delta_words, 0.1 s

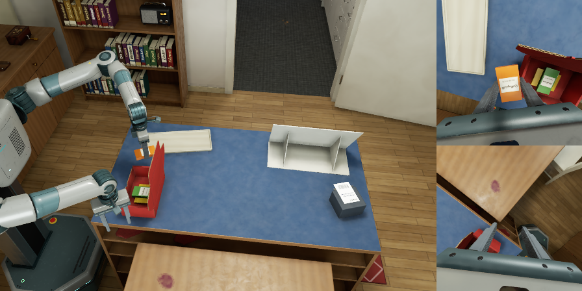R -381 1217 758, 0 100 0, -90 0 -43, 70. L -351 1290 1210, 0 100 0, 35 0 -94, 57. Base. Camera 1429, 0 72 70, 100 -1 0

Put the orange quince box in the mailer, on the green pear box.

R right 0 L right 2 down 3 near 63 cw 20 close 5 B500500500
